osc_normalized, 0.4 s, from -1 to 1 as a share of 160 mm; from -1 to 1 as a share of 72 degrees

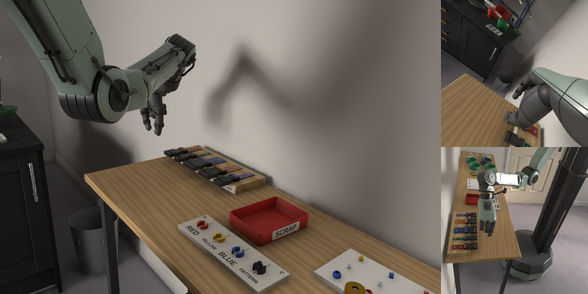R 542 390 135, 0 0 -100, 6 100 0, 22, tips 19 28 149, 20 84 150, 8 53 89, -13 49 80. Camera 9 -523 437, 63 71 -33, 76 -65 3

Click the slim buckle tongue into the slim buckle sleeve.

done
